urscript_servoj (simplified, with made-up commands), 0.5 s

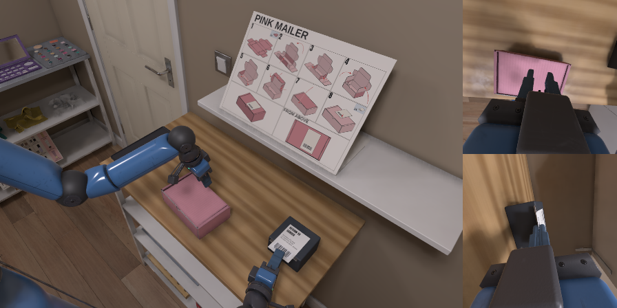R joints 22 9 64 -82 43 -16, 642 -285 930, 93 34 -13, 13 2 99, 0. L joints -20 28 82 -6 -95 19, 623 43 999, 27 0 -96, 0 -100 0, 26. Torso joints 779. Base. Camera 223 -558 1808, 47 54 -70, 75 -66 0
right: servoj([0.3904, 0.1527, 1.1128, -1.4304, 0.7463, -0.2792])
right: rq_move(254)
left: servoj([-0.3455, 0.4882, 1.4318, -0.0962, -1.6628, 0.3285])
left: rq_move(184)
set_torso([0.779])
set_base([0.000, 0.000, 0.0000])

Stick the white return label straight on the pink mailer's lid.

right: servoj([0.3981, 0.0974, 1.2656, -1.5489, 0.7441, -0.1295])
right: rq_move(255)
left: servoj([-0.3457, 0.4869, 1.4352, -0.0964, -1.6644, 0.3285])
set_base([0.000, 0.000, -0.0001])
